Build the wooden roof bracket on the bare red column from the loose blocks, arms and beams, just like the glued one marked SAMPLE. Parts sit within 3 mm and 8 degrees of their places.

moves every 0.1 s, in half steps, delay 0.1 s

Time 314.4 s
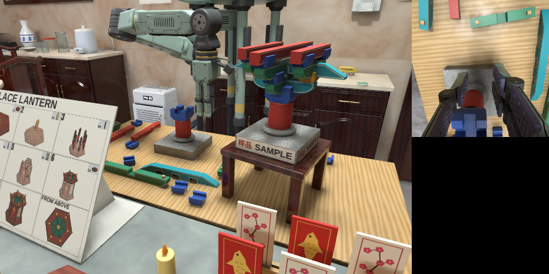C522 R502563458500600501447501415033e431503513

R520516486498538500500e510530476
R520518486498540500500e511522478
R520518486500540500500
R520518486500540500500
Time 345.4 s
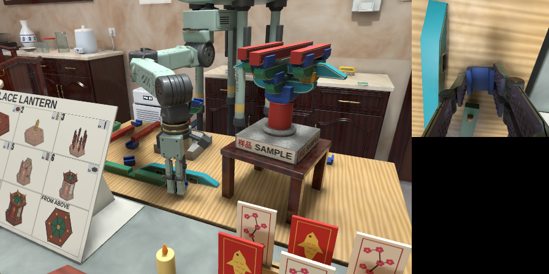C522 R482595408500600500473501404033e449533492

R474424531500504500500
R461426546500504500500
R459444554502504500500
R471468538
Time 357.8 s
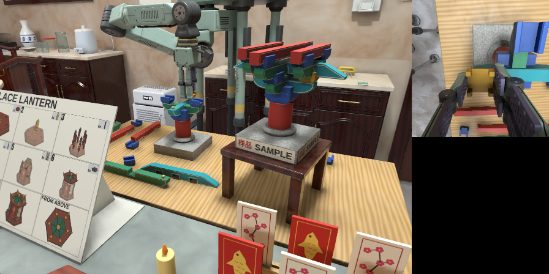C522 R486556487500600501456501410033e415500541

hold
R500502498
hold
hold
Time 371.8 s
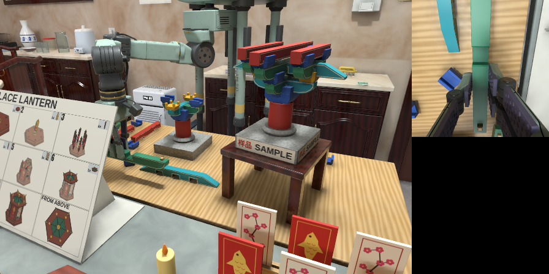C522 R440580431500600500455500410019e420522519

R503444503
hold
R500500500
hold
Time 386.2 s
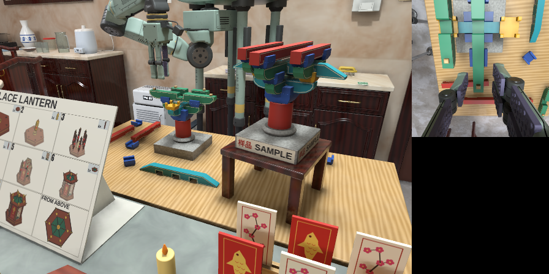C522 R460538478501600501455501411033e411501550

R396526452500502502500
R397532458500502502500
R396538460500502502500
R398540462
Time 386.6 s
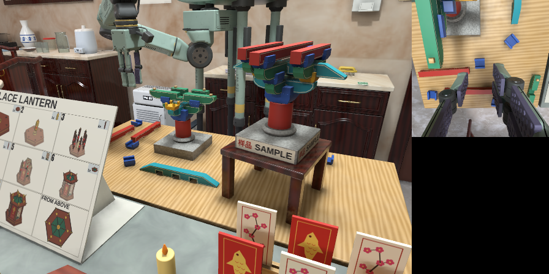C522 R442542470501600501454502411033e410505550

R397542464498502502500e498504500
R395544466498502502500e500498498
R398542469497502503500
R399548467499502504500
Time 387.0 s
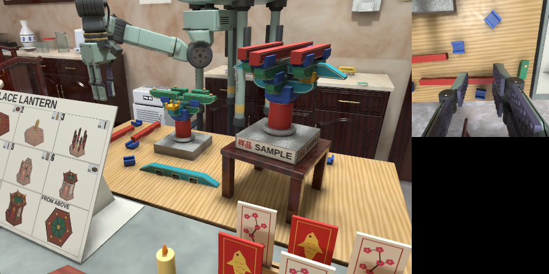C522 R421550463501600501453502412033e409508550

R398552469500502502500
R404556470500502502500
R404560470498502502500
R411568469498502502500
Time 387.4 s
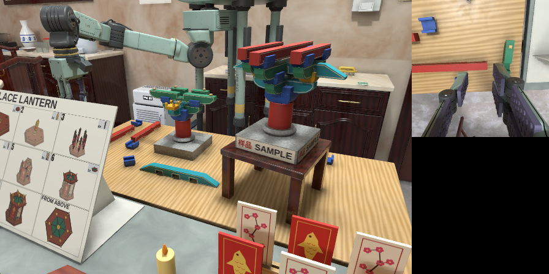C522 R400560456501600501451502413033e409513544

R418574473
R435580479499502504500
R453582483
R476572490
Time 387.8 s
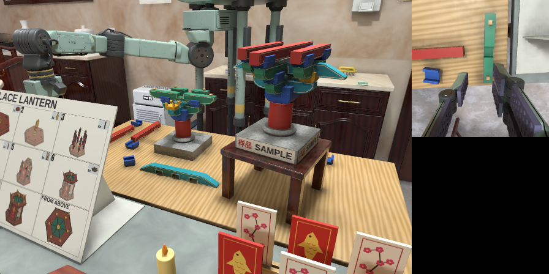C522 R384574451501600501450501413033e410521536

R491554494
R498530500
R500512500
hold
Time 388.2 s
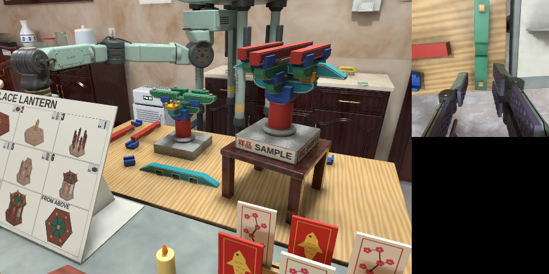C522 R380586450500600501450501413033e410527535

hold
R498512498
R498526498
R500536500
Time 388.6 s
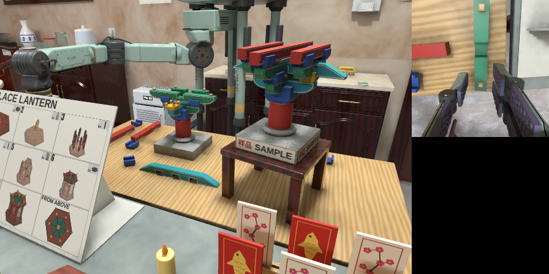C522 R380586450500600501450500413033e410528535

R500536500
R500528500
R500518500500500500477
R500510500
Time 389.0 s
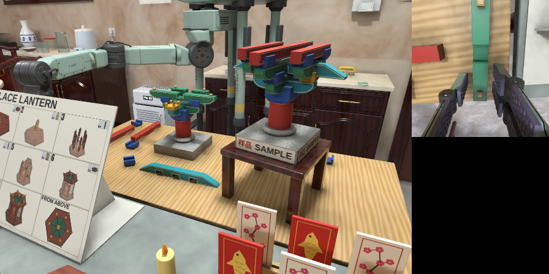C522 R380593450500600501450501413033e410531535

R500506500
hold
hold
hold
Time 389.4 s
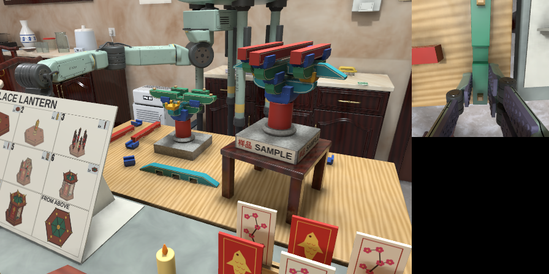C522 R380595450500600501450500413020e410532535

R500498500
R500480500
R504456501
R519432504
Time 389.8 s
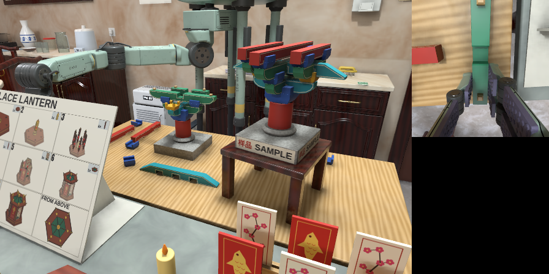C522 R380594450500600501450501413019e410531535

R539422507
R559428509500498498500
R567440513500498498500
R547464509
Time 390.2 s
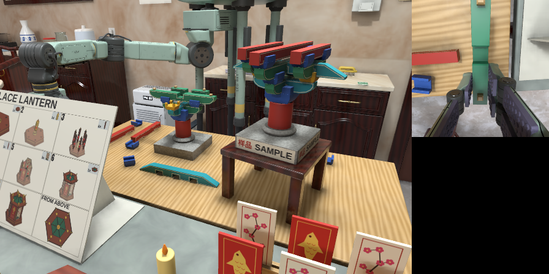C522 R387579451499600500450500413019e409523539

R519486504
hold
hold
R516490502
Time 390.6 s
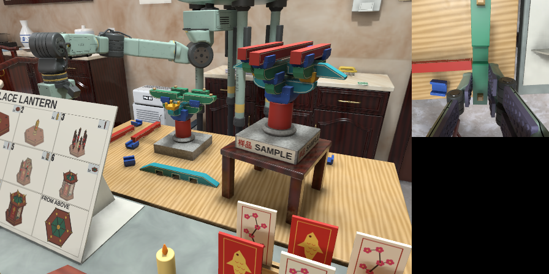C522 R393575452500600501451500413019e409521541

R536478506500498500500
R559466511
R575460515500498500500
R587454516
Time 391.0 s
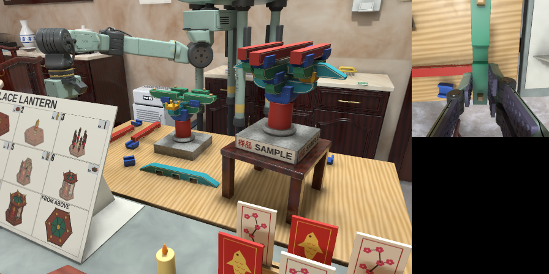C522 R400571453500600500451500413019e408519543

R594450518500498498500
R601448517
R600446519502498498500
R596448518502496498500
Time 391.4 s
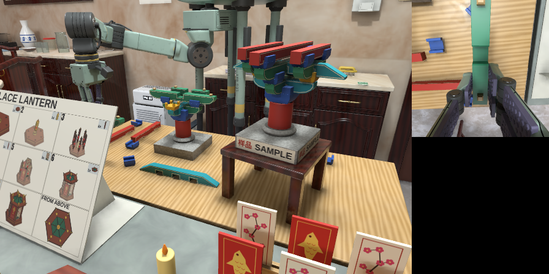C522 R419561457499600500453499412019e409512546

R600448519
R601448517
R599448516500498498500
R601450517
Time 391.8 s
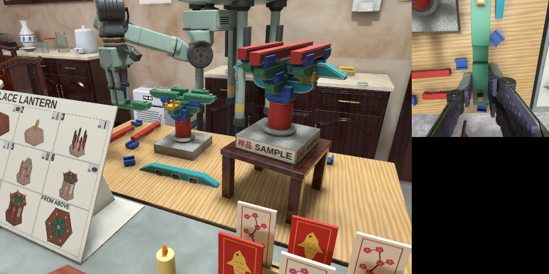C522 R438551461499600500454500411019e411505545

R600456519500498498500
R594468518500498498500
R587482516
R555510509500498498500
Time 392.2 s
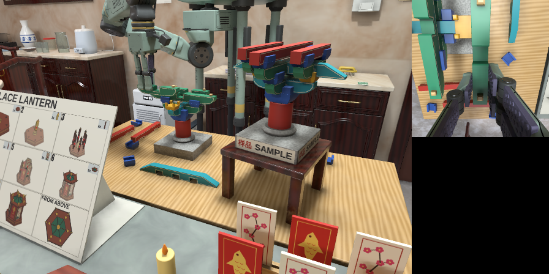C522 R459542464499600500456500410019e415499541

R526528504
R506526501
hold
hold
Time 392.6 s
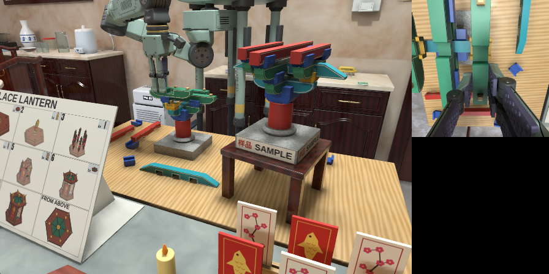C522 R466545466500600500456500410019e416499539

hold
R500506500502500502500
R500514500
R500518500
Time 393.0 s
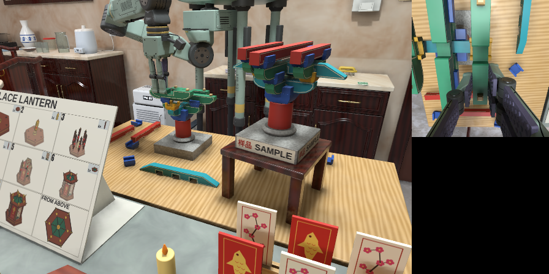C522 R466546466499600501456500410019e416499539

R500516500
R500514500
R500514498
R500514498
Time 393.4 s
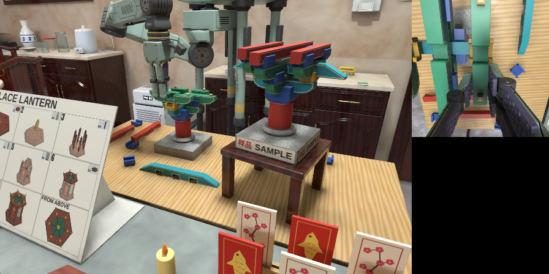C522 R466549466499600501456500410019e416500539

R500514500
hold
hold
hold
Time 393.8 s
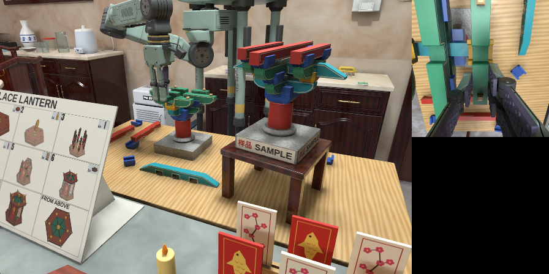C522 R466552466499600501456500410019e415501539

R500500500500500500515
R500500500500500500511
hold
hold
R500496500
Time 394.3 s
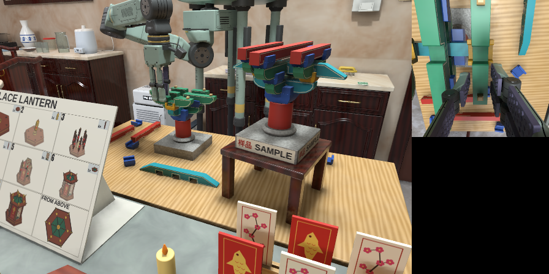C522 R466552466499600501456500410030e415501539

R500480500
R499460496
R493446478
R484446453500498500503
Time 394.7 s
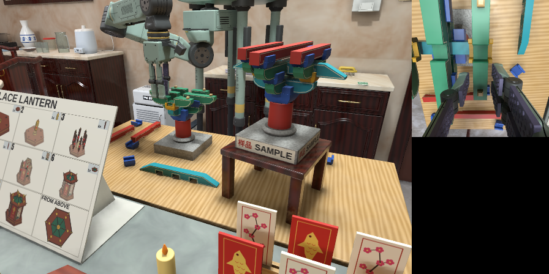C522 R466548465499600501456500410030e416500539

R475470422
R468502405
R470542407500498500500
R473570420
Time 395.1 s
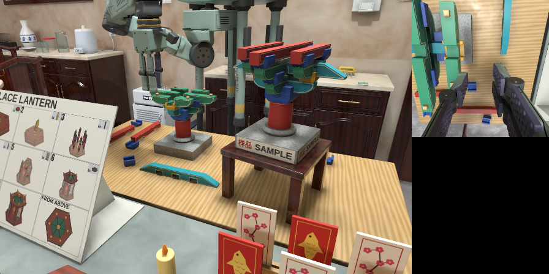C522 R462541452500600501457501410033e421498529

R479594440
R485606458
R490614473498498502500
R494614482
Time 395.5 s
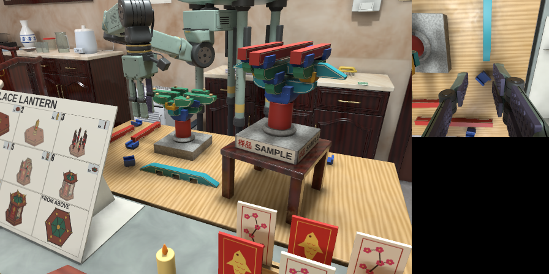C522 R457558439500600502458502409033e423508520

R496608489498498500500
R499598496
R500578500
R500554500
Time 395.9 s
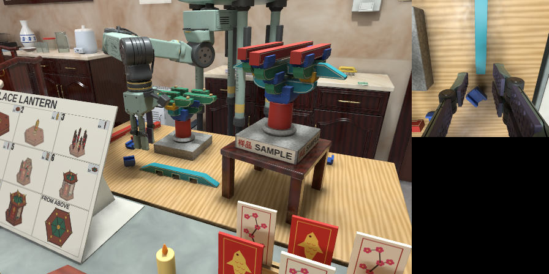C522 R457580436500600501459501409033e421518518

R498528500
R500510500
hold
hold
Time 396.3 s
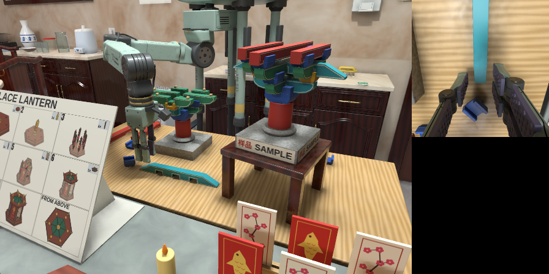C522 R457588436500600501459501409033e420522518

R500514500
R502528500
R502542500
R500540500
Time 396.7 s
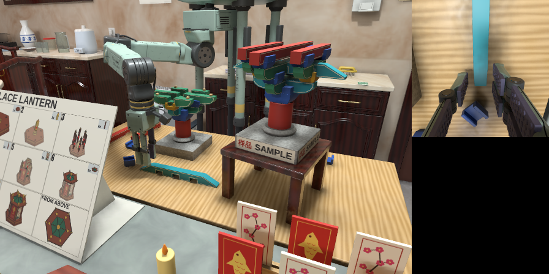C522 R457591436500600501459501409033e420523518

R500534500
R500522500500500500477
R500512500
hold
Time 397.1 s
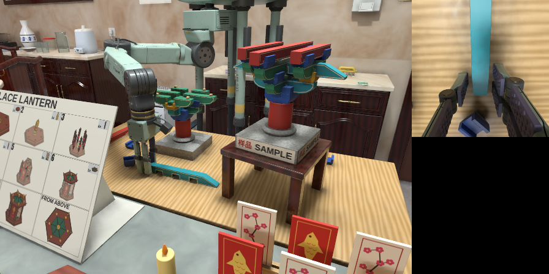C522 R457597436500600501459501409030e420527518

R500502500
hold
hold
R500498500
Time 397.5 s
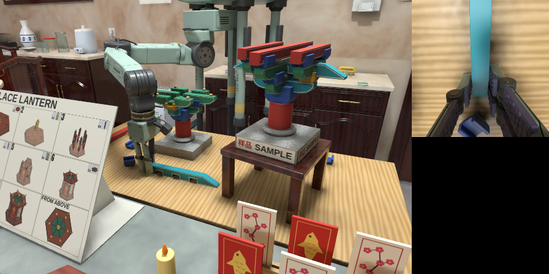C522 R457598436500600501459501409019e420527517

R500482500
R500462500498498500500
R504440499498488500500
R506430499500476500500
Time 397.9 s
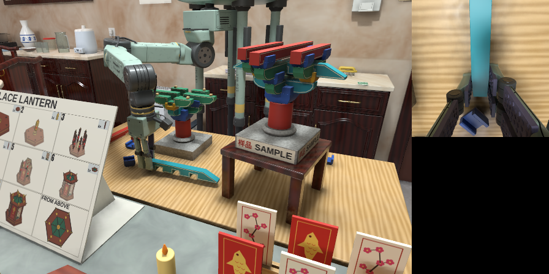C522 R457593436500600500460500408019e420525518

R513432499500470500500
R513442499500472500500
R511464498502482500500
hold
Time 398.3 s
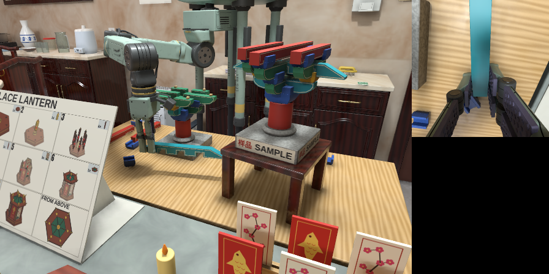C522 R459580436500600500479500402019e421519518

hold
hold
R504482501498490498500
R510462500498480498500
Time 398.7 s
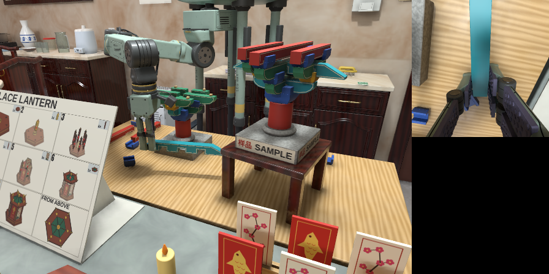C522 R460578436500600501482501402019e422518517

R519442498500472500500
R523434497500466500500
R525428498500462500500
R525428498500462500500
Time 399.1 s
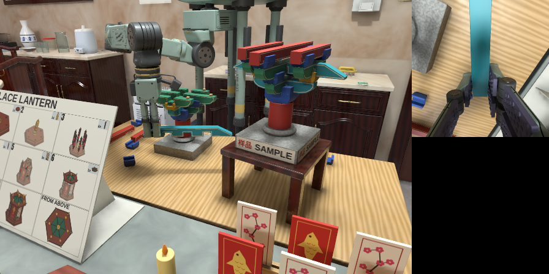C522 R464566435500600500505500400019e424512516

R525428498500464500500
R525430498500464500500
R525430500500464500500
R524430501502464500500
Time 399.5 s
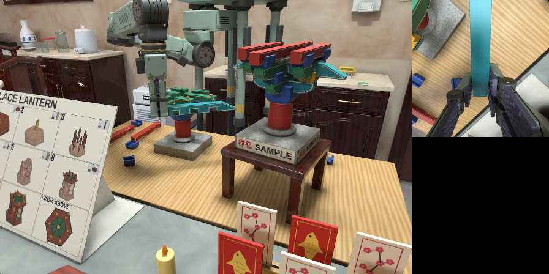C522 R468553435500600500528500404019e427508514

R523430505502464500500
R521430509500462500500
R519428517500462498500
R513434525500464498500
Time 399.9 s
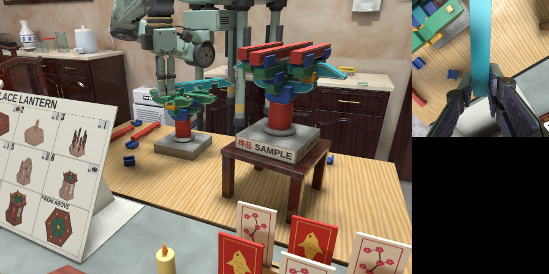C522 R473538436499600500552500415019e431502513

R501452541500464500500
R489474555500462500500
R480504561502462500500
R479530555502464500500
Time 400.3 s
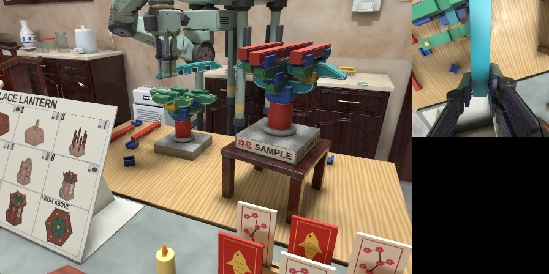C522 R473529445500600499573500432019e429499517

R482554541502464498500
R490564524502464498500e471522526
R495564511502474498500e481514520
R499548504500484500500
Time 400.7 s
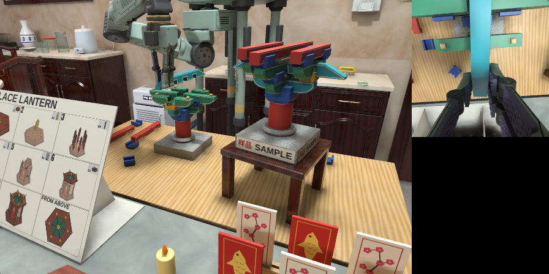C522 R470541453499600500588500452019e422504524

R500526502
hold
R500500500
R500500500502500500500
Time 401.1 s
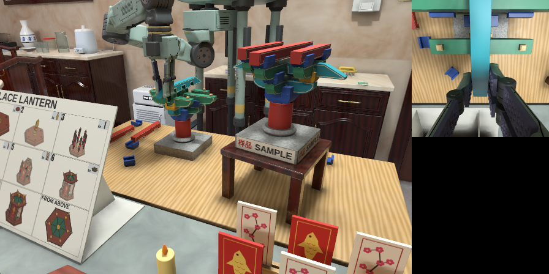C522 R469545453500600499590500456019e420506526

hold
hold
R500506498
R500512498
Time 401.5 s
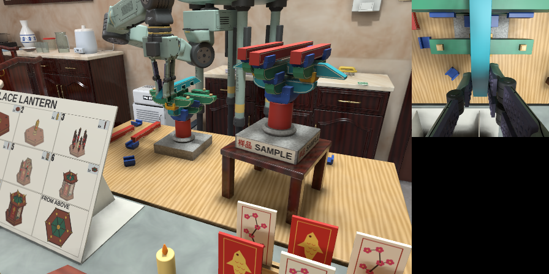C522 R469546453499600500590501456019e420506525

R500520498
R500520500
R500520500
R500518500
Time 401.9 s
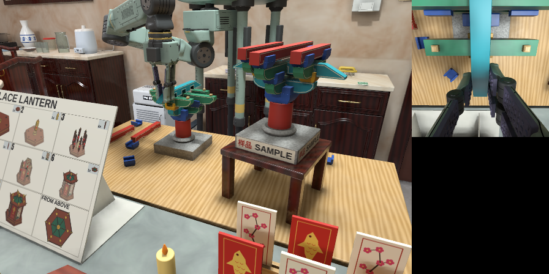C522 R470549453499600500590501456019e420507525

R500518500500498500500
R500518502
R500516500
R500514500
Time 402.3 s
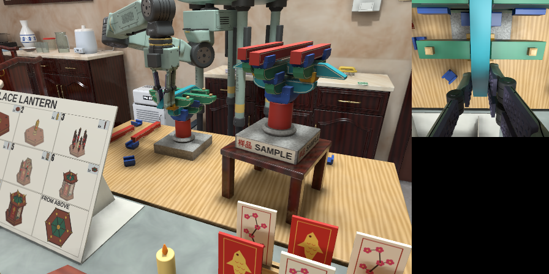C522 R470553453499600500590501456019e419509525

R500510500
hold
hold
R500500500500500500514
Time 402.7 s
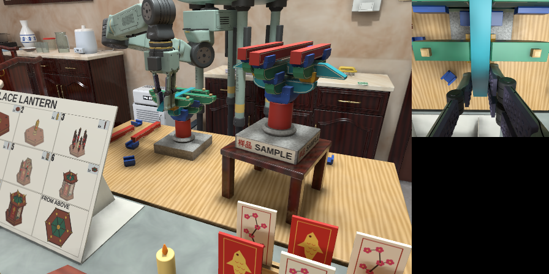C522 R470555453499600500590501457019e419510525

R500500500500500500511
hold
hold
R500496500
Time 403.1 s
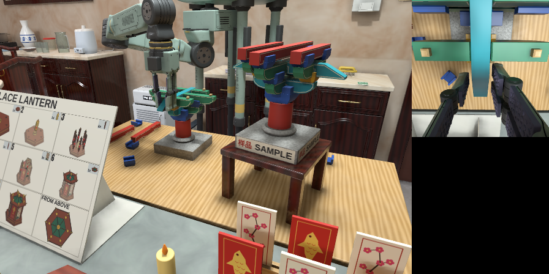C522 R469555453499600500590501456030e419510525

R500478500
R498458500500502500500
R481440496500512500500
R459438491500522500517
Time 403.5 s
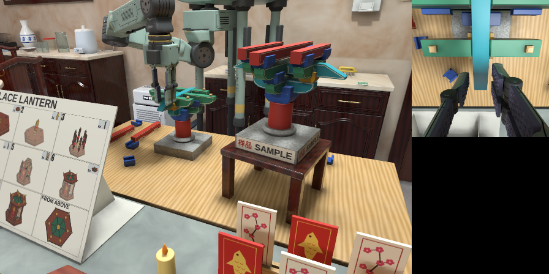C522 R469549453499600500590501455030e419508525

R428460483500532500500
R404492480500538500500
R400534479500540500500
R414562482500540500500
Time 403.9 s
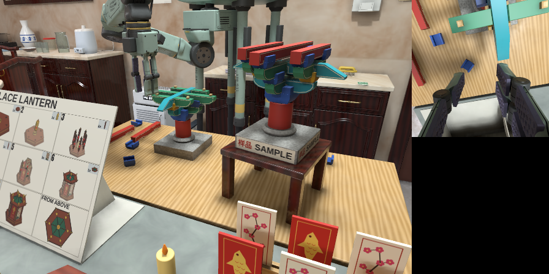C522 R454543449500600500577500436047e419505528

R438586486500540502500
R457602490500540502500
R473610494500538502500
R482612498500538500500
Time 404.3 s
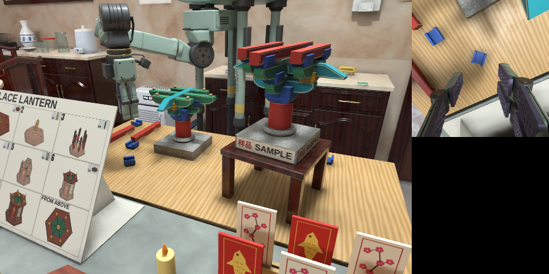C522 R442561447500600501556501417047e415512531

R490606498498536500500
R496596499498534500500
R498576500500524500500
R498556502500512500500
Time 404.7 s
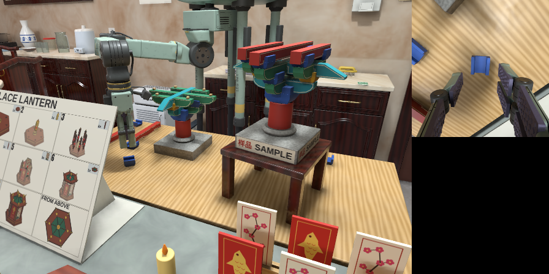C522 R440584446500600501532501405047e412523532

R500530500
hold
hold
R500498500500502500500
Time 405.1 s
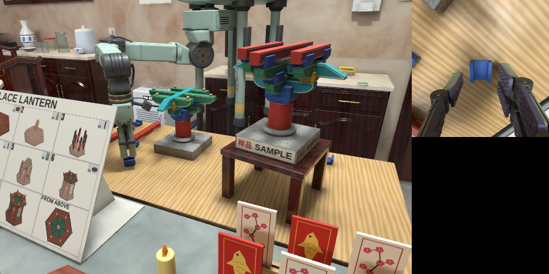C522 R440588446500600501531501405047e412525532

hold
R500500500500500500500
hold
R500512500
R500524500
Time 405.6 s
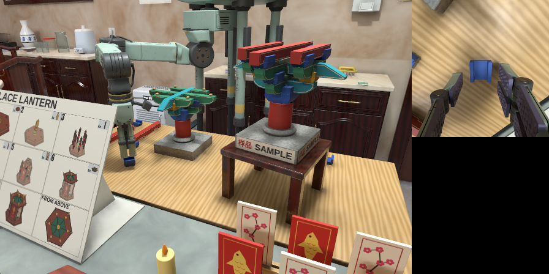C522 R440588446500600501530501405047e412525532

R500534500
R500536500
R500530500
R500520500500500500477
